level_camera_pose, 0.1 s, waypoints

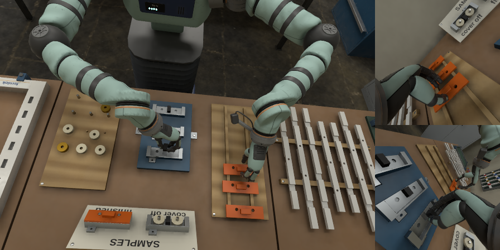R 3 625 225, -10 97 -22, 100 9 -5, 8, tips 14 28 104, 21 48 106, 5 49 105. L 240 627 170, -1 100 0, 2 0 100, 26, tips 12 -20 104, 20 -58 105, 5 -59 106. Camera 677, 10 90 43, 99 -11 0
R501656306490597478600509495008t500500500i500500500m500500500 L560657293499600500502500600026t500500500i500500500m500500500

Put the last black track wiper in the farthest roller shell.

R501656306490597478600509495000t501507498i499497499m500497499 L560657292499600501503499600026
